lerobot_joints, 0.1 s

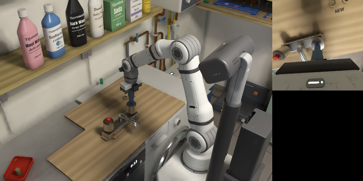R joints 5 16 114 0 51 4, 512 -43 149, 0 0 -100, -17 -99 0, 0. Torso joints 481. Base. Camera -306 886 1147, 51 -61 -61, -77 -64 0
{"j1.pos": 5.4, "j2.pos": 15.6, "j3.pos": 113.6, "j4.pos": -0.1, "j5.pos": 50.7, "j6.pos": 4.3, "grip.pos": 0, "t1.pos": 481.0, "forward.pos": 0.0, "left.pos": 0.0, "turn_left.pos": 0.0}

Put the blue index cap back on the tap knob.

{"j1.pos": 5.4, "j2.pos": 17.2, "j3.pos": 114.4, "j4.pos": -0.2, "j5.pos": 49.0, "j6.pos": 4.4, "grip.pos": 0, "t1.pos": 479.8, "forward.pos": 0.1, "left.pos": 0.0, "turn_left.pos": 0.0}
